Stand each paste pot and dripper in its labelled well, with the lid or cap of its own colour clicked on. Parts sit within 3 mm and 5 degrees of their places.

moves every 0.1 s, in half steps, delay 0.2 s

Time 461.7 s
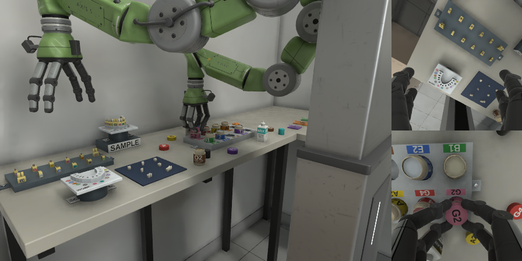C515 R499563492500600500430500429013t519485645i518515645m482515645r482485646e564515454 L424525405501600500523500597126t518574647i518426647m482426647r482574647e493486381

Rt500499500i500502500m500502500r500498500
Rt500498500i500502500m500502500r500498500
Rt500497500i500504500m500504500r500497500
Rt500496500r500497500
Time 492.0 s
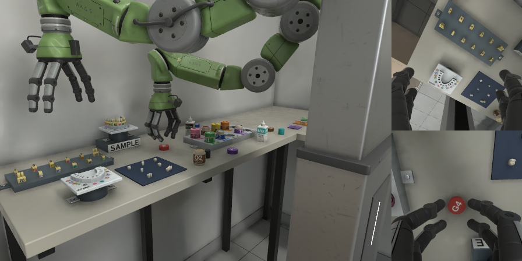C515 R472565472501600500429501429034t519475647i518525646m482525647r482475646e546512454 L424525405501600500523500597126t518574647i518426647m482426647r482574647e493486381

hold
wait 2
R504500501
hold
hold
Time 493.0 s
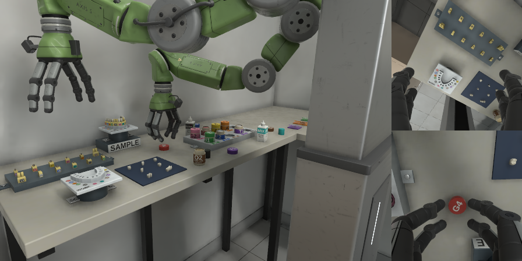C515 R472565472500600500430500429034t519475647i518525646m482525647r482475646e547512454 L424525405501600500523500597126t518574647i518426647m482426647r482574647e493486381

R502534501t500503500i500497500m500497500r500502500
R502524501t500508500i500492500m500492500r500508500
R502510501t500511500i500488500m500488500r500511500
Rt500501500i500498500m500498500r500502500
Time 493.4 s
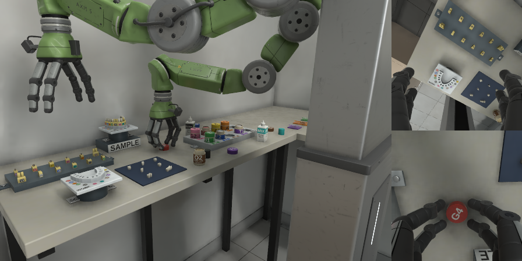C515 R472572472500600500429500429031t519477647i518524647m482524647r482476646e547513454 L424525405501600500523500597126t518574647i518426647m482426647r482574647e493486381

Rt500505499i500493498m500492498r500507498
Rt500508497i500489496m500489496r500511496
Rt500510496i500487495m500487495r500513495
Rt500508497r500511496
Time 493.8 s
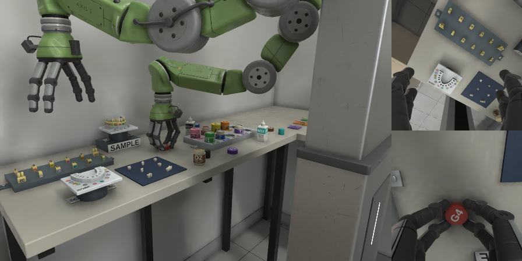C515 R472573472500600500430500429017t519484646i518516646m482516646r482483646e547513454 L424525405501600500523500597126t518574647i518426647m482426647r482574647e493486381

hold
R502496501
R504478501
R511458505
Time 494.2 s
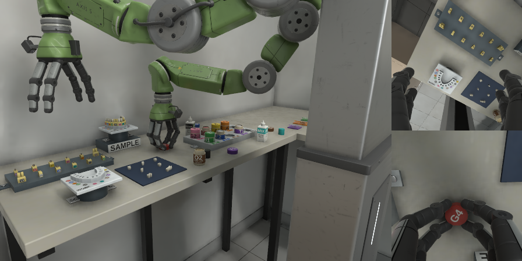C515 R472573472500600500430500429013t519486646i518514645m482514645r482485645e547513454 L424525405501600500523500597126t518574647i518426647m482426647r482574647e493486381

R531442523
R553438541
R572452556
R584470566
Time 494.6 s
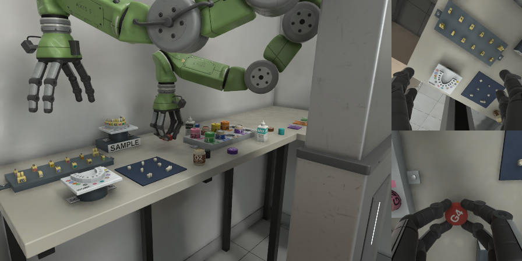C515 R476564476499600500430500429013t519486646i518514645m482514645r482485645e549513454 L423525405501600500523500597126t518574647i518426647m482426647r482574647e493486381

R589480571
R589482571
R587482569
R583486563
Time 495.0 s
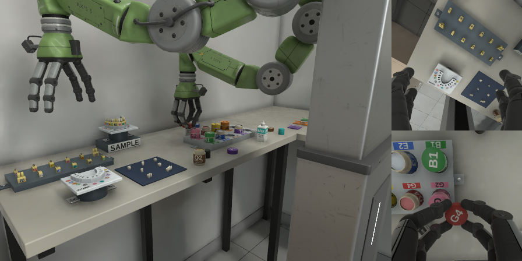C515 R494557490499600500429499429013t519486646i518514645m482514645r482485645e559514455 L424525405501600500523500597126t518574647i518426647m482426647r482574647e493486381

R560506547
R535524526
R516520510501500498500
hold
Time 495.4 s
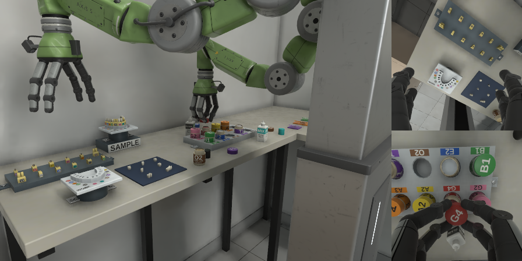C515 R508556501499600500430499429013t519486646i518514645m482514645r482485645e566514455 L424525405501600500523500597126t518574647i518426647m482426647r482574647e493486381

hold
hold
hold
hold
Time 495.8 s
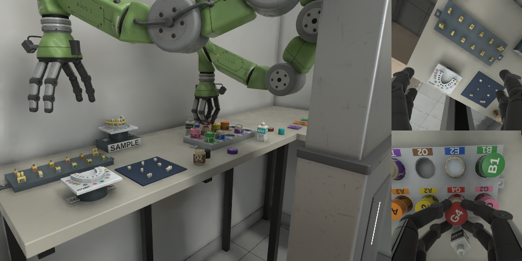C515 R509558502500600500429500429013t519486646i518514645m482514645r482485645e567515455 L424525405501600500523500597126t518574647i518426647m482426647r482574647e493486381

R502506499
R502514499
R502520499
R501520498
R501514498
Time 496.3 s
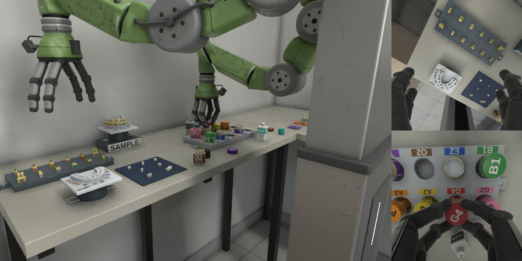C515 R509560502500600500429500429013t519486646i518514645m482514645r482485645e567515455 L424525405501600500523500597126t518574647i518426647m482426647r482574647e493486381

R502506501t499505498i501493498m501493498r501508498
Rt500502499i500498499m500497499r500503499
Rt500499500i500501500m500501500r500499500
Rt500499500i500501500m500501500r500499500
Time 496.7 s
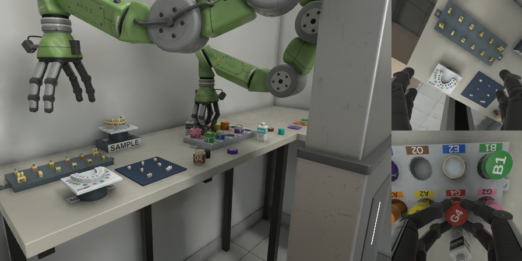C515 R509563502500600500429500429013t519485646i518514645m482514645r482485645e568516454 L424525405501600500523500597126t518574647i518426647m482426647r482574647e493486381

Rt500498500i500501500m500501500r500498500
Rt500498500i500502500m500502500r500498500
Rt500495500i500505500m500505500r500495500
Rt500495500i500506500m500506500r500494500
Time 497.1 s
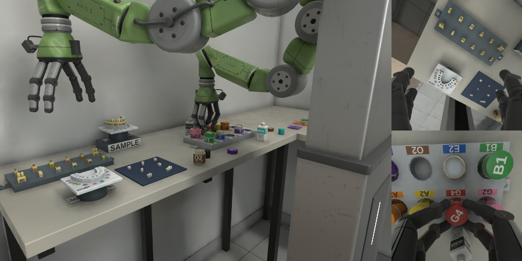C515 R509563502500600500429500429017t519484646i518516646m482516646r482483646e568516454 L424525405501600500523500597126t518574647i518426647m482426647r482574647e493486381

Rr500496501
Rt499498501i500503501
hold
hold
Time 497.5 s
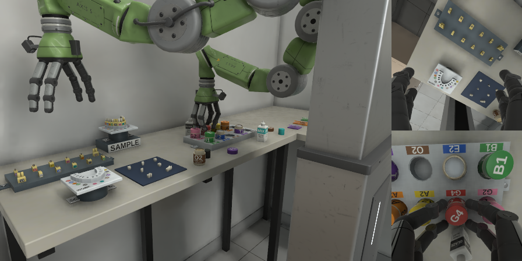C515 R509563502500600500429500429027t519478646i518522646m482522646r482478646e568516454 L424525405501600500523500597126t518574647i518426647m482426647r482574647e493486381

hold
hold
hold
R501498498
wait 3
R502480499
R500462500t500504500i500497500m500498501r500503500
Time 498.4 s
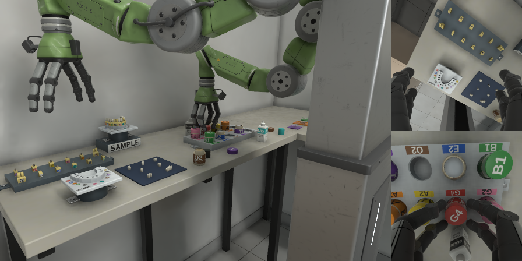C515 R509563502500600500429500429030t518477647i518523647m482523646r482477647e568516454 L424525405501600500523500597126t518574647i518426647m482426647r482574647e493486381

R495470505t500506500i500495500m500496501r500505500
R491492510t500506500i500495500m500496500r500505500
R490502514t500505500i500495500m500494500r500505500
R491504512i500495500m500494500r500505500
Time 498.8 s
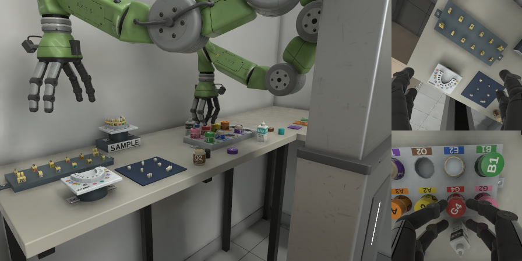C515 R508558502500600500429500429024t518481647i518521647m482521647r482479647e566515455 L424525405501600500523500597126t518574647i518426647m482426647r482574647e493486381

R494506507t500504498i500494498m500494498r500505498
R497506503t500501500i500498500m500498500r500502500
R500514500i500499500m500499500r500501500
R502522499
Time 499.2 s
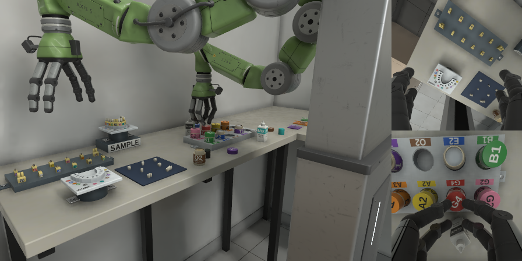C515 R506559505500600500429500429013t518486646i518515646m482515647r482485646e564514457 L424525405501600500523500597126t518574647i518426647m482426647r482574647e493486381

R503524497
R505530497
R505532497t500499501i500500501
Rt500501500i500498500m500496499r500503499
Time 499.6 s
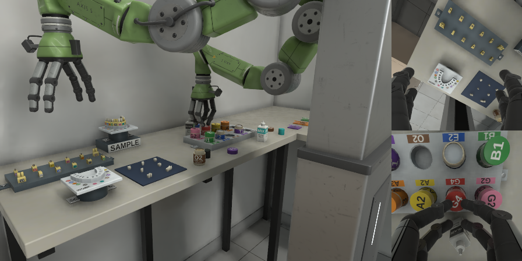C515 R506560505500600500429500429012t518487646i518514646m482514646r482486646e564515458 L424525405500600500523500597126t518574647i518426647m482426647r482574647e493486381

Rt500505499i500493498m500491497r500508497
Rt500508498i500489496m500487495r500513495
R505526497t500508498r500510496
R503508495t500503500i500497499m500498499r500503499
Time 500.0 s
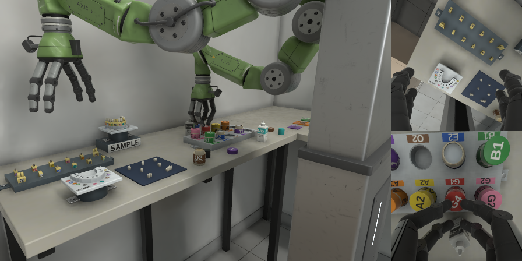C515 R506560505500600500429501429011t518486645i518513645m482511646r482489645e563515458 L424525405500600500523500597126t518574647i518426647m482426647r482574647e493486381

R502486492t500497502i500507503m500506501r500495501
R499466496t500493503i500512505m500511503r500490503
R498450508i500511504r500490503
R499454537
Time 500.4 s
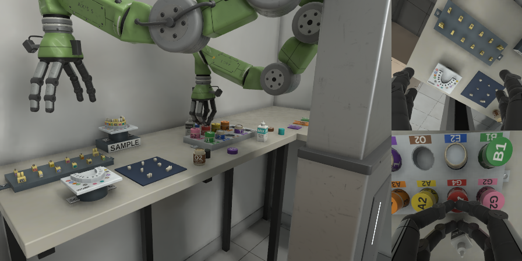C515 R506560505501600499430500429001t518490644i518507643m482507644r482493644e564515458 L424525405501600500523500597126t518574647i518426647m482426647r482574647e493486381

R496468571t500497500i500504500m500504500r500496500
R490498594t500492500i500508500m500508500r500492500
R487526602t500492500i500508500m500508500r500492500
R487538604501500502500
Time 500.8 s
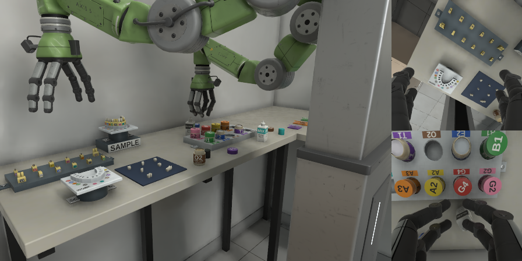C515 R505551513500600500430500429018t518483646i518517647m482517647r482483647e559511463 L424525405501600500523500597126t518574647i518426647m482426647r482574647e493486381

R487538602503500503500
R489536598
R490534593
R491526574
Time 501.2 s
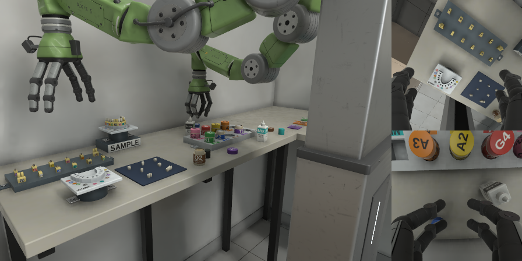C515 R502558536500600499430499429033t518475646i518525647m482524647r482476647e551507477 L423525405501600500523500597126t518574647i518426647m482426647r482574647e493486381

R493518552503500503500
R497510526
hold
hold
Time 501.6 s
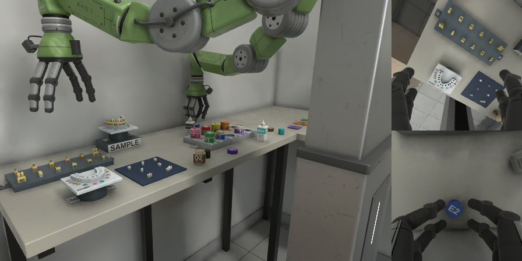C515 R500564552499600500429499429034t518475646i518525647m482525647r482475647e546500490 L424525405501600500523500597126t518574647i518426647m482426647r482574647e493486381

hold
hold
hold
R500512500502500501500
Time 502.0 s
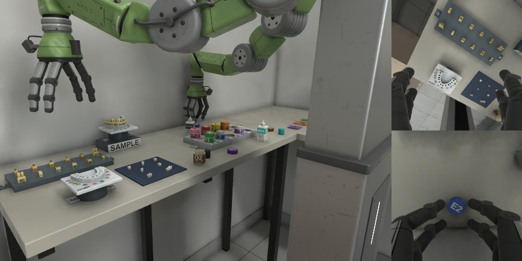C515 R500565553499600501430499429034t518475646i518525647m482525647r482475647e546499490 L424525405501600500523500597126t518574647i518426647m482426647r482574647e493486381

R498526501
R500534500502500501500
R501534498t500502500i500497500m500497500r500503500
R503524497t500508500i500491500m500491500r500509500
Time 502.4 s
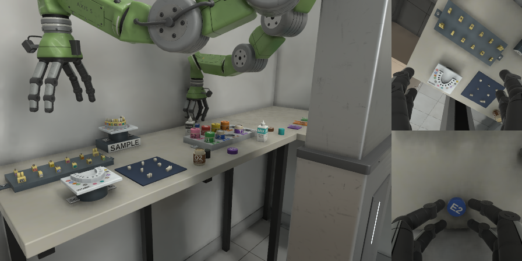C515 R499568554499600501430500429034t518475646i518525647m482525647r482475647e546499490 L424525405501600500523500597126t518574647i518426647m482426647r482574647e493486381

R502510499t500507500i500494500m500494500r500506500
Rt500504499i500493498m500493498r500506498
Rt500507498i500488496m500488496r500512496
Rt500509497i500486495m500486495r500514495
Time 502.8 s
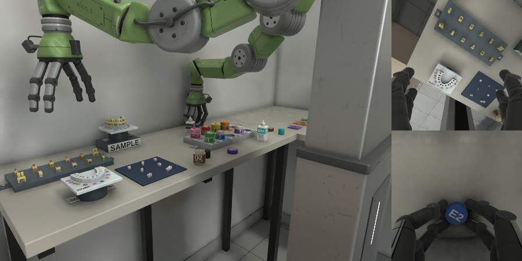C515 R499573554498600502430500429022t518481646i518519647m482519647r482481647e545500490 L424525405501600500523500597126t518574647i518426647m482426647r482574647e493486381

R501498498m500489496
hold
Rm500491497
R502496499
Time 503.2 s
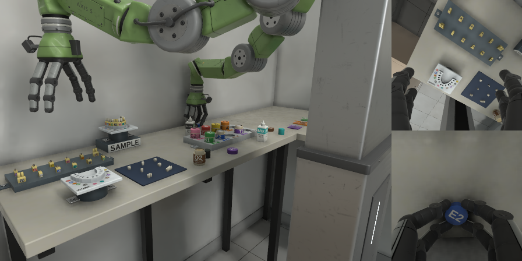C515 R499573554498600502430500429014t519484646i518515645m482514645r482485645e545500490 L424525405501600500523500597126t518574647i518426647m482426647r482574647e493486381

R503480497
R505460489
R511444466
R522440442
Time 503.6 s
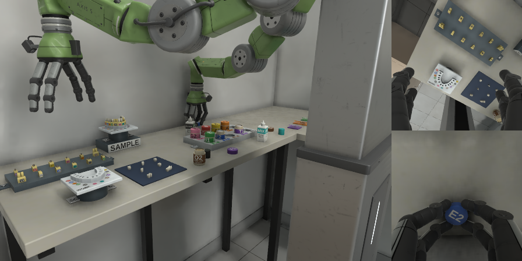C515 R499570553498600502430500429014t519485646i518515645m482514645r482486645e546500490 L424525405501600500523500597126t518574647i518426647m482426647r482574647e493486381

R530454419
R536474404
R538484396
R537488398
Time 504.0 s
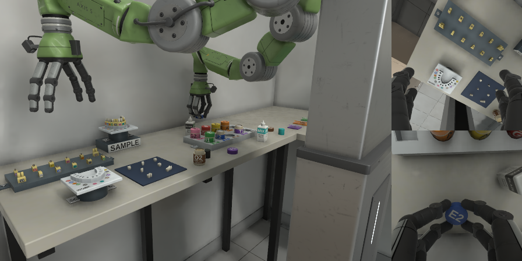C515 R504560540498600503430500429014t519485646i518515645m482514645r482486645e551507480 L424525405501600500523500597126t518574647i518426647m482426647r482574647e493486381

R537488398
R537488398
R537488398
R537490398
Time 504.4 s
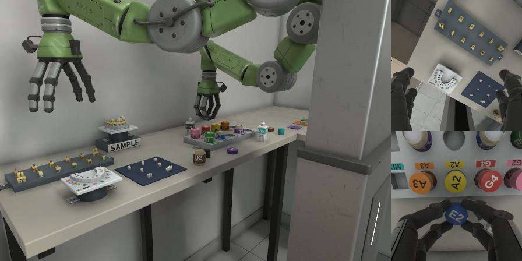C515 R512557518498600503429500429014t519485646i518515645m482514645r482486645e562513463 L424525405501600500523500597126t518574647i518426647m482426647r482574647e493486381

R539490399
R535494406
R526510434
R513526466
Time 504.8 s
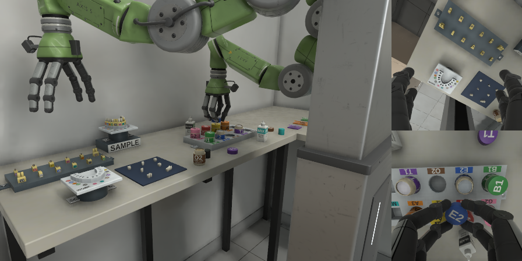C515 R519554496498600503430501429014t519485646i518515645m482514645r482486645e575515448 L424525405501600500523500597126t518574647i518426647m482426647r482574647e493486381

R506522485
hold
hold
R502500499
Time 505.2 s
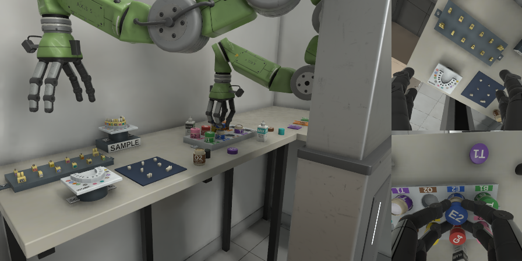C515 R522558489498600502429500429014t519485646i518515645m482514645r482486645e582516443 L424525405501600500523500597126t518574647i518426647m482426647r482574647e493486381

R502500499
R504506501
R504514501
R502520501
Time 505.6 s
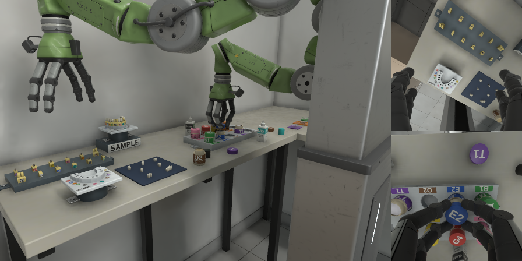C515 R522558489498600502430500429014t519485646i518515645m482514645r482486645e582516443 L424525405501600500523500597126t518574647i518426647m482426647r482574647e493486381

R502522499
R502516499
Rt500505498i500492497m500493497r500507497
R502500501t500502499i500497499m500497499r500503499
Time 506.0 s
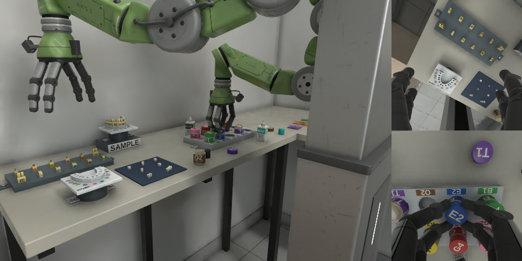C515 R522563489499600502430500429014t519485646i518515645m482514645r482486645e582517442 L424525405501600500523500597126t518574647i518426647m482426647r482574647e493486381

Rt500499500i500501500m500501500r500499500
Rt500499500i500501500m500501500r500499500
Rt500498500i500502500m500502500r500499500
Rt500498500i500502500m500502500r500498500
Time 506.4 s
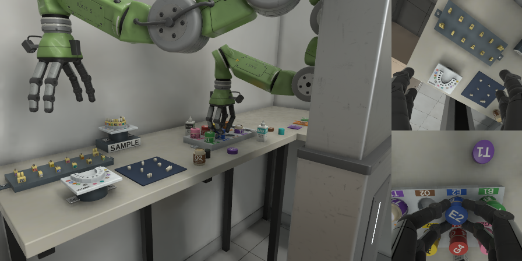C515 R522563490498600502430500429017t519483646i518516645m482515646r482484645e583517442 L424525405501600500523500597126t518574647i518426647m482426647r482574647e493486381

Rt500496500i500503500m500503500r500497500
Rt500497500i500503500m500503500r500497500
Rt500499500m500502500
Rt500499500i500502500m500503500r500498500
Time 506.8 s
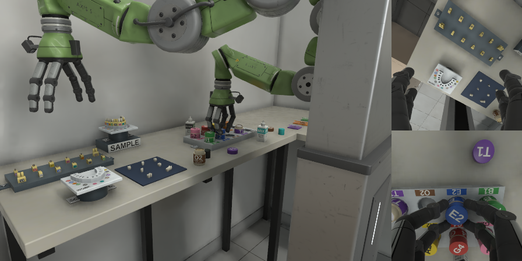C515 R522563490498600502430500429023t519480646i518519646m482518646r482482645e582517442 L424525405501600500523500597126t518574647i518426647m482426647r482574647e493486381

Rt500498501i500502501m500503501r500497501
Ri500502501m500503501
Ri500502501
hold
Rm500501500
R502496499r500499500
R502478499
R500462500t500503500i500497500m500497500r500502500
